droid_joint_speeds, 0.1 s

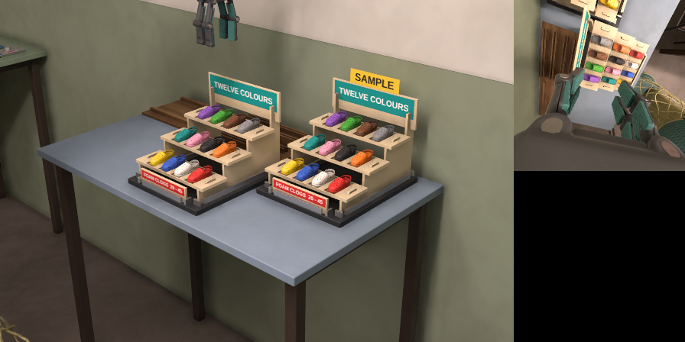R joints 155 -8 -12 99 14 -59 68, 732 -266 345, 0 0 -100, -99 -11 0, 60. Torso joints 615. Base. Camera -283 -1617 793, 58 69 -43, 76 -65 -2

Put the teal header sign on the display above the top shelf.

done
